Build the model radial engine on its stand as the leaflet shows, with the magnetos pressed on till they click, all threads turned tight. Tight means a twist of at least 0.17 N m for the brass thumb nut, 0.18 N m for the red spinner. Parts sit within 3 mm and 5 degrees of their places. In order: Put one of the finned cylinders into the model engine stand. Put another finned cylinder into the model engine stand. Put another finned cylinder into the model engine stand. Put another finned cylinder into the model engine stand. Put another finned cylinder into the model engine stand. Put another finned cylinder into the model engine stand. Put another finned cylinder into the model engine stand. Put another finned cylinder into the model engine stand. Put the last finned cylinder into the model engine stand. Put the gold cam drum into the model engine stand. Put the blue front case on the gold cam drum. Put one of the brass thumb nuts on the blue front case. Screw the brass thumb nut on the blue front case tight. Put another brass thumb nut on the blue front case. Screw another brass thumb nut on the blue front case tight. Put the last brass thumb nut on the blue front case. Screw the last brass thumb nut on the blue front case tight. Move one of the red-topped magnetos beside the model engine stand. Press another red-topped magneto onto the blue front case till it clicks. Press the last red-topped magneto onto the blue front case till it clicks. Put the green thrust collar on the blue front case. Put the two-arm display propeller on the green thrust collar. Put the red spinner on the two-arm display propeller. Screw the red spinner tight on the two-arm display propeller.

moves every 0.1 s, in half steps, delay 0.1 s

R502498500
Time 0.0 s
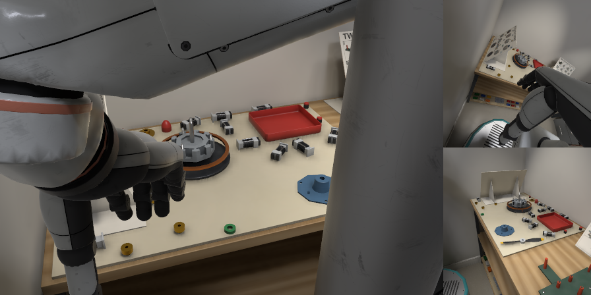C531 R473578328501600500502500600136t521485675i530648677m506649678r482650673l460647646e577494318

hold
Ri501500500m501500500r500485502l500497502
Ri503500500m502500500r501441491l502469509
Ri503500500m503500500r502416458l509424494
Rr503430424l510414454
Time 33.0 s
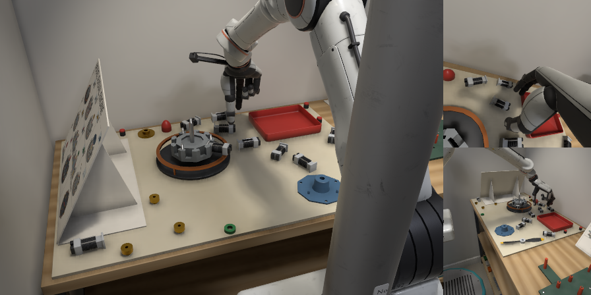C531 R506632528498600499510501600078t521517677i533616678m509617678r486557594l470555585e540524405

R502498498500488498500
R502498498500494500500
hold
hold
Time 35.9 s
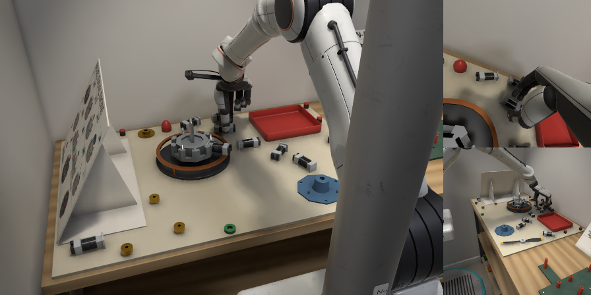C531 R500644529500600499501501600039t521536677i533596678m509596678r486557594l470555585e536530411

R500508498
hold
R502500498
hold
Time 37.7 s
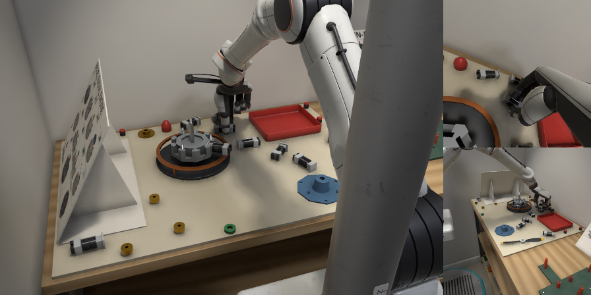C531 R500646529500600499501501600018t522547675i533586678m509587677r486557590l470556581e536530411

R496448492498488500500r500501496l501501497
R493456486496480498500t503527490r500501496l500501497
R489466481494472498500
R487474479494468498500t502526491i498487496m500487495r500501496l500501497
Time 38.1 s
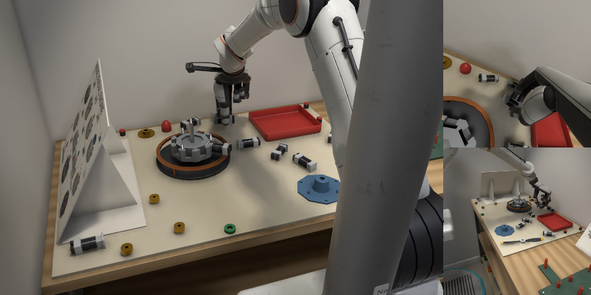C531 R499636528501600498493502600018t522547676i534586678m508586677r486558585l470558576e538527408

R485476479492464498500
R483474475492460498500t502525491m500488495r499502498l500501497
R483472473492458498500t502524492i498488496r499502498
R481472471490454496500t502523492m499489495
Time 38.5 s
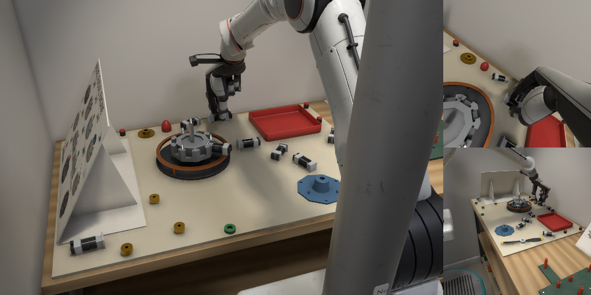C531 R496631523505600494466508594018t522547676i534586678m509587678r486559581l469559573e539525407

R479470469490452494500t502522493r500502499
R478472467492452494500i498489497m499489496
R477472469492452494500
R479474471492456494500t502522493m500490496
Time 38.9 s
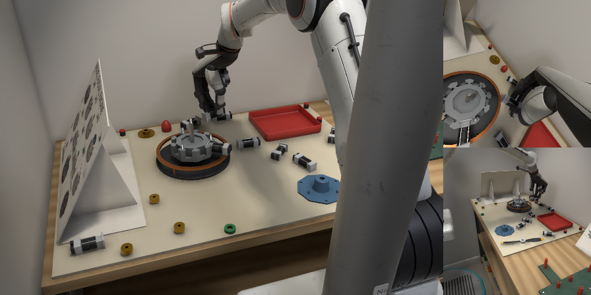C531 R491625516513599491436515575018t522547676i533586678m509586677r486561579l469559572e540524406

R483476473494460494500t502521494
R485482473494464496500t502519494i499490496m500491496
R489496477494472496500
R491512484496480496500t502517495i499491497m499492497
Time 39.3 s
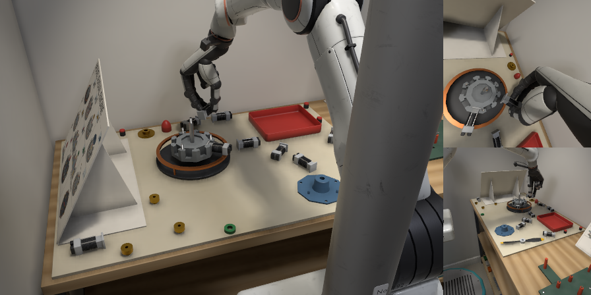C531 R487620511520598493416521551018t522547676i533585678m509586678r486561579l469559572e538526407

R496520490498488498500i498492498
R500522494t502518494
R502514498
hold
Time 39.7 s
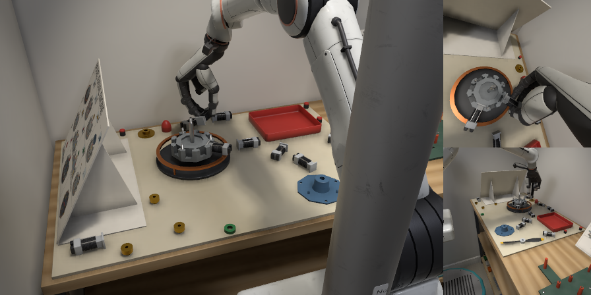C531 R486623508523597494412523541018t522547676i533586678m509587678r486561579l469559572e537527409

Rt502516495i499491497
hold
hold
R502506500500498500500
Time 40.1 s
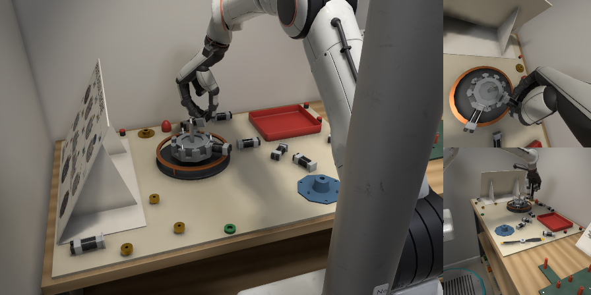C531 R486624509523597494412523542018t522547676i533586678m509587678r486561579l469559572e537528409

R500514502500496500500t502518495
R500516500
R500512498502498498500
R500510496504498498500
